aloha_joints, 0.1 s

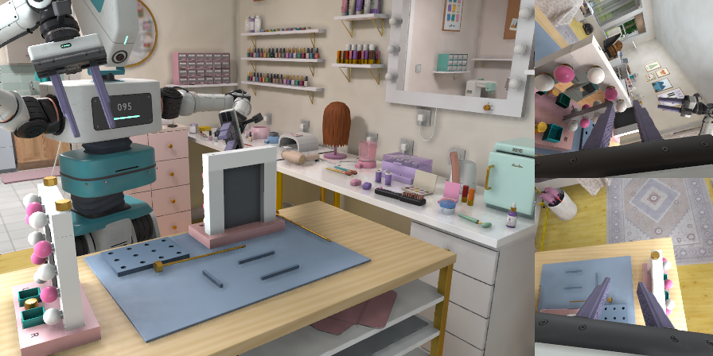R joints 133 53 -101 87 -80 93 -118, 539 -330 366, 44 0 -90, -43 -88 -21, 55. L joints 70 83 -80 136 -66 1 -135, 453 113 251, 59 -80 -11, -11 -21 97, 38. Torso joints 364. Base. Camera 1338 -791 503, -61 75 -27, 78 63 1
[1.216, 1.445, -1.400, 2.369, -1.154, 0.013, -2.364, 0.30, 2.330, 0.923, -1.766, 1.511, -1.392, 1.631, -2.067, 0.43, 0.364, 0.000, 0.000, 0.000]

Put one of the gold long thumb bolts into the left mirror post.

[1.028, 1.437, -1.155, 2.351, -1.160, 0.107, -2.373, 0.30, 2.330, 0.921, -1.767, 1.509, -1.392, 1.633, -2.068, 0.43, 0.363, 0.000, 0.000, 0.000]
